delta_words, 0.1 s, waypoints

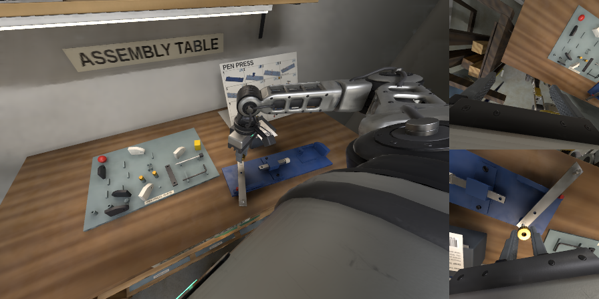R 60 405 336, 0 100 -1, -59 -1 -81, 25. L -530 94 10, 0 100 0, 79 0 62, 110. Base. Head -38 48. Camera 1344, 0 74 67, 100 0 0

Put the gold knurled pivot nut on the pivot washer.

R right 2 down 2 away 2 ccw 6 close 23 L right 0 B500500500 E502500
